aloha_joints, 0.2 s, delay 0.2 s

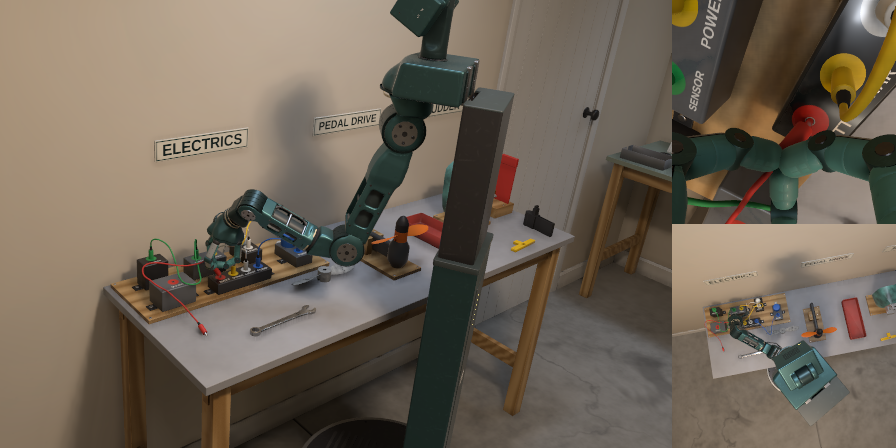R joints -22 12 107 -31 -80 -126, 519 119 876, 23 12 -97, -83 55 -13, 1, tips 0 -10 137, 5 3 135, -9 5 137. Torso joints 688. Base. Camera -291 1584 1773, 28 -87 -41, -93 -35 9
[-0.380, 0.208, 1.859, -0.542, -1.388, -2.200, 0.01, 0.000, -0.010, 0.137, 0.005, 0.003, 0.135, -0.009, 0.005, 0.137, 0.688, 0.000, 0.000, 0.000]

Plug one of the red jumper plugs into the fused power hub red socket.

[-0.382, 0.219, 1.839, -0.539, -1.416, -2.217, 0.00, 0.000, -0.004, 0.133, 0.000, 0.000, 0.131, 0.000, 0.000, 0.130, 0.688, 0.000, 0.000, 0.000]
